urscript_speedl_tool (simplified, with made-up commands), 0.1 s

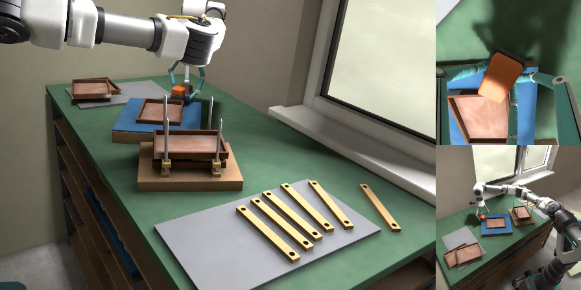R -79 430 1232, -5 100 -4, 84 2 -54, 35, tips 0 -42 199, 5 14 194, -3 14 194. Base. Camera 1290, 4 44 90, 100 -8 0

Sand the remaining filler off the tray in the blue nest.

speedl(in_tool([0.042, -0.089, -0.012, 0.00, 0.00, 0.00]), a=5)
rq_move(225)
set_thumb([0.000, 0.000, 0.000])
set_index([0.000, 0.000, 0.000])
set_middle([0.000, 0.000, 0.000])
set_base([0.000, 0.000, 0.00])
